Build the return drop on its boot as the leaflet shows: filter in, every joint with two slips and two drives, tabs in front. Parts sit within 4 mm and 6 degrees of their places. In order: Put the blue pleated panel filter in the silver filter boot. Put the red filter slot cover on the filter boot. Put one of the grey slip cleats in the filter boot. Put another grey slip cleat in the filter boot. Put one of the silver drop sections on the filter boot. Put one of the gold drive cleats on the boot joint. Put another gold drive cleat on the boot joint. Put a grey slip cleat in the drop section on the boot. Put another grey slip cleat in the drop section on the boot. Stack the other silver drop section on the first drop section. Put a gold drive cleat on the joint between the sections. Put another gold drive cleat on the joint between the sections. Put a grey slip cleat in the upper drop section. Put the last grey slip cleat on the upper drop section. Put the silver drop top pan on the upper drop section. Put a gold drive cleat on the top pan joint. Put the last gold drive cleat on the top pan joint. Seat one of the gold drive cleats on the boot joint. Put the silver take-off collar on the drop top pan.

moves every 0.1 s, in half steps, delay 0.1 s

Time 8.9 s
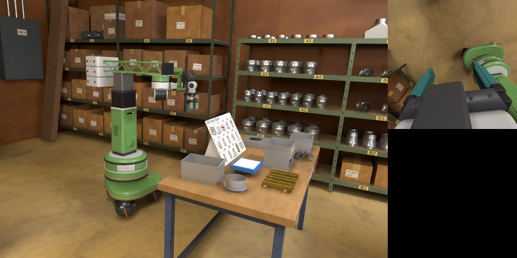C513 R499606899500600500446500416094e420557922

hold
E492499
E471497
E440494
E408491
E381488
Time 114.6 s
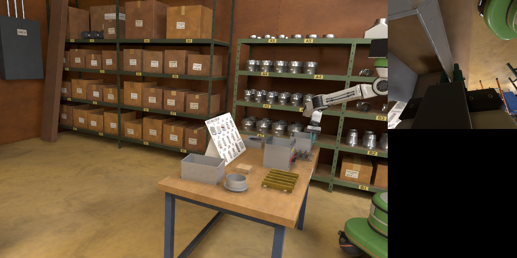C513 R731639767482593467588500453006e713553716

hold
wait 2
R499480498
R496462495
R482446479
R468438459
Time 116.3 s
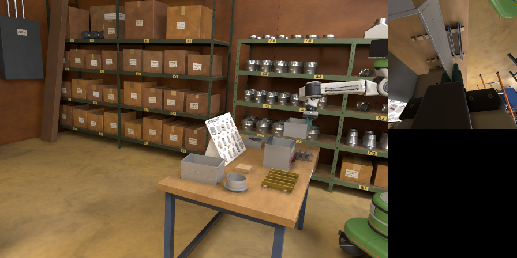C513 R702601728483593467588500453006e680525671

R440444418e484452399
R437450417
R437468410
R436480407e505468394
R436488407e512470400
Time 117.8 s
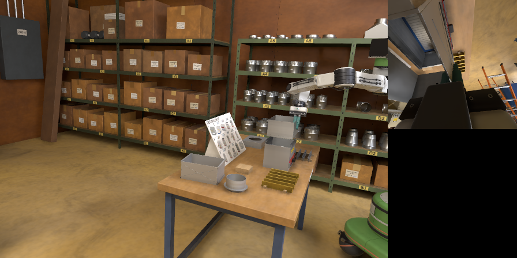C513 R656589663483593466588499453006e690509608

R496498495e503496497
hold
hold
R501498502503500503500
hold
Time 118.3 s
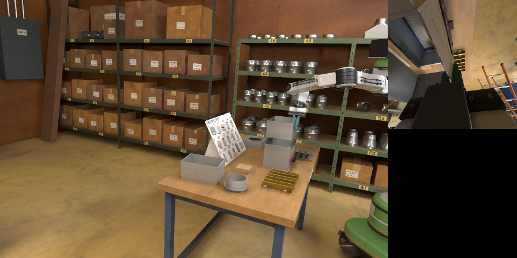C513 R655590662483593466588499453006e690509607

hold
hold
R500514500
R500532500
R503540501
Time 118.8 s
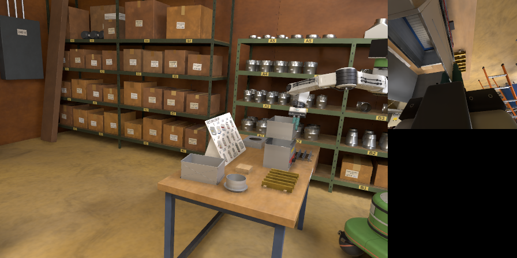C513 R655592662482593467588500453006e690511607

R501538502
R501534502
R500526500
R500512500
hold
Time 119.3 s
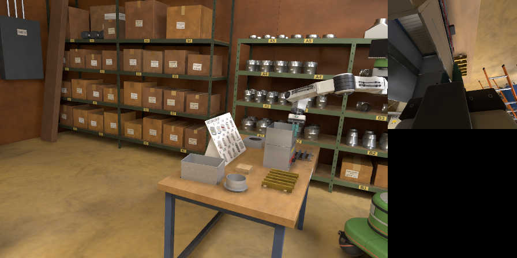C513 R655601662482593467588500453006e689516608

hold
hold
R500498500
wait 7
R500500500500500500514
hold
hold
hold
hold
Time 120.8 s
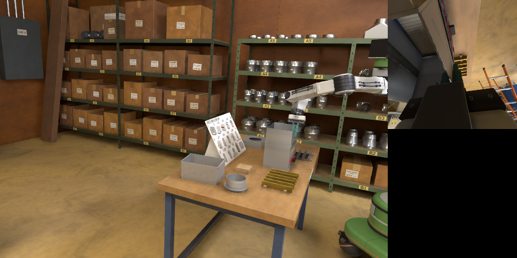C513 R655601662482593467588500453014e689517608

hold
hold
hold
R501476502
R501452502
R500430500
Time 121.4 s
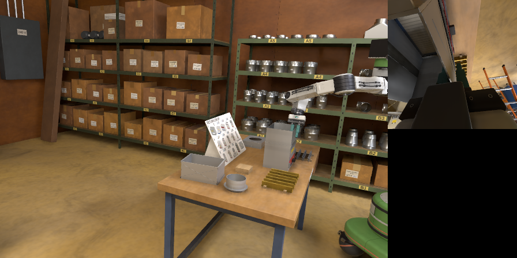C513 R655598662482593467588501453020e690514607

R501420497500498500503
R501420497500496500500e511446494
R500430494503492501500
R499446485507482502500
R500462477511472502500
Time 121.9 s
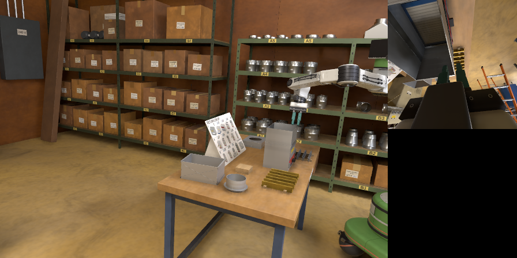C513 R655579661483593468590502457022e693503604

R498478467514466503500
R495490459515466505500
R497502452515464505500
R496510448515464505500
R497518446515466505500e536516454
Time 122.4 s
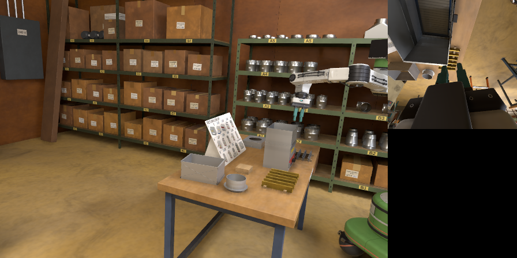C513 R654576651488596475599509487023e701506592

R498526443514466503500
R499532445514464503500
R497536446515464505500
R498540449515466505500
R499546451515466505500
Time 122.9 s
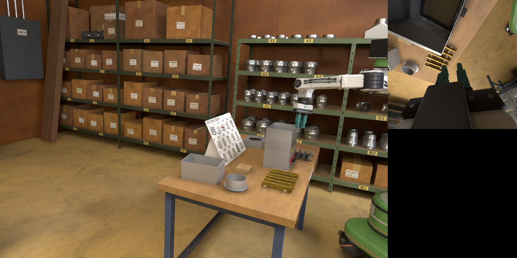C513 R653584636490598485597513521023e711514581

R497552456515466505500e536538470
R495556459515466505500e534544477
R493564464514464503500e531554480
R491570471514464503500e527558486
R488578479513466506500e521560492
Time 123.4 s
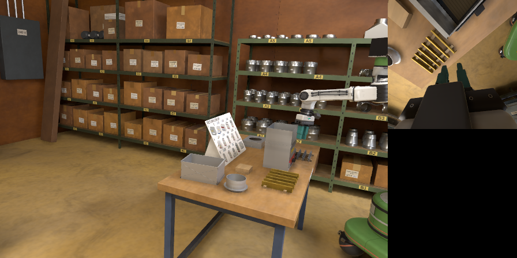C513 R652599626490599495585511552023e720527575

R483578483513466506500e518560497
R481584490515466505500e513568506
R479584495515464505500e510570511
R481582501515466505500e509564514
R482574503513468506500
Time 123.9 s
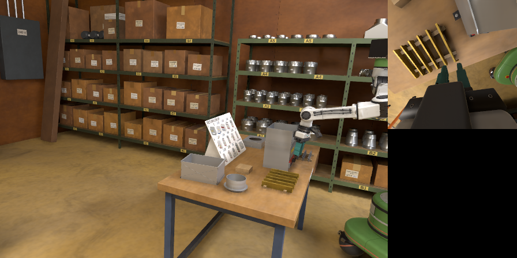C513 R648618622486599504566506575023e723541576

R484558502512472504500
R488546502510476503500
R492534503505486502500
R494526502
R498516501501498502500
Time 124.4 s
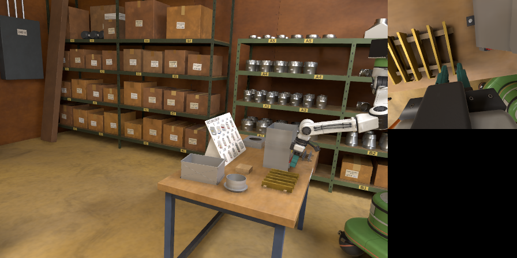C513 R644634623482598510547500588023e724554580

hold
hold
hold
hold
R491514503
R483530506
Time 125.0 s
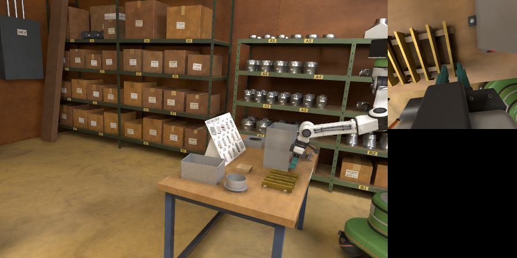C513 R644636623481598510546500589023e724555580

R484542508e479518523
R487542505
R492538503
R498530501
R500516500
